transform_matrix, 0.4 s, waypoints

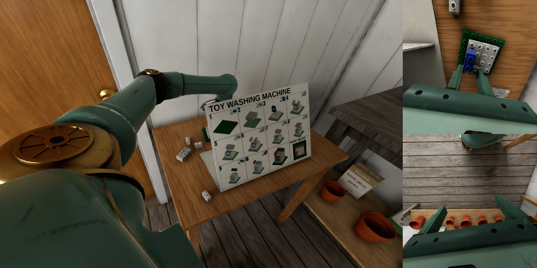R 430 -228 965, 0 0 -100, 0 100 0, 110. L 559 498 806, 0 1 -100, 42 91 1, 30. Base. Head 55 42. Camera 148 68 1297, 43 61 -67, 82 -57 0
right matrix: -1.000 0.000 -0.001 0.430 0.000 1.000 0.000 -0.228 0.001 0.000 -1.000 0.965; gripper: 0.110
left matrix: -0.909 0.417 0.003 0.559 0.417 0.909 0.010 0.498 0.001 0.010 -1.000 0.806; gripper: 0.030
base: 0.000 0.000 0.000
head: 0.959 0.732

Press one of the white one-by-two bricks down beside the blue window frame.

right matrix: -1.000 0.000 -0.001 0.431 0.000 1.000 0.000 -0.227 0.001 0.000 -1.000 0.965
left matrix: -0.904 0.426 0.009 0.559 0.426 0.905 0.005 0.498 -0.006 0.008 -1.000 0.806; gripper: 0.029
base: 0.000 0.000 -0.001
